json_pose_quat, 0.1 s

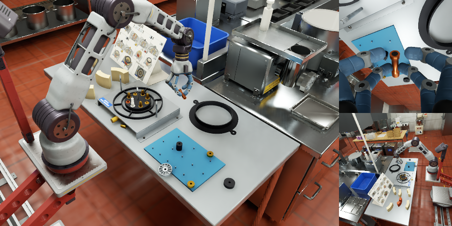R 824 -65 205, -17 -22 -96, 93 -36 -8, 25, tips 18 -21 131, 18 21 130, -18 11 146, -18 -13 146. Base. Camera 23 -824 1012, 53 55 -65, 74 -68 3
{"arm": {"position": [0.824, -0.065, 0.205], "rotation": [0.041, 0.813, 0.566, -0.131], "gripper": 0.025, "thumb": [0.018, -0.021, 0.131], "index": [0.018, 0.021, 0.130], "middle": [-0.018, 0.011, 0.146], "ring": [-0.018, -0.013, 0.146]}, "base": [0.000, 0.000, 0.000]}

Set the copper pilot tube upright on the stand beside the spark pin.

{"arm": {"position": [0.813, -0.046, 0.218], "rotation": [0.063, 0.700, 0.702, -0.117], "index": [0.018, 0.021, 0.131], "middle": [-0.018, 0.005, 0.144], "ring": [-0.018, -0.007, 0.144]}}
